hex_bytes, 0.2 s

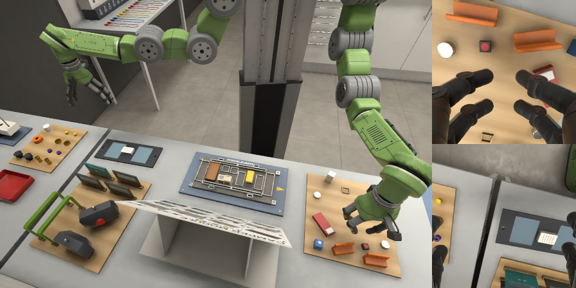R -544 572 779, 0 100 0, 100 0 -1, 126, tips 18 -74 147, 18 74 147, -18 74 147, -18 -74 147. L 372 687 284, 0 100 1, -100 0 4, 22, tips 18 19 147, 18 -19 147, -18 -19 146, -18 19 146. Base. Camera 776, -5 74 67, 100 6 0

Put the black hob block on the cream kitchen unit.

80080080080080080000080080080080080080080080080080080080089A6AA90D805802A05D2E800800800800800800800800800800800800800800800
